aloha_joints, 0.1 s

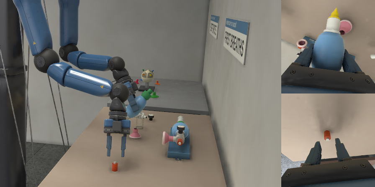R joints 1 12 67 -22 -74 77, 525 -307 63, 11 -36 -93, 96 29 0, 40. L joints -22 -6 100 -2 -59 35, 491 58 139, 52 -18 -83, -14 95 -29, 74. Torso joints 845. Base. Camera 954 -1593 589, -26 94 -21, 96 27 6
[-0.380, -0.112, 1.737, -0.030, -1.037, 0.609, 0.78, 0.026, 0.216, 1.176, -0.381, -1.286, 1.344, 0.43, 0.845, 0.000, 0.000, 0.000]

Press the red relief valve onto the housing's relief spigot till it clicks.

[-0.381, -0.112, 1.738, -0.031, -1.037, 0.609, 0.63, 0.025, 0.213, 1.183, -0.380, -1.291, 1.343, 0.42, 0.845, 0.000, 0.000, 0.000]
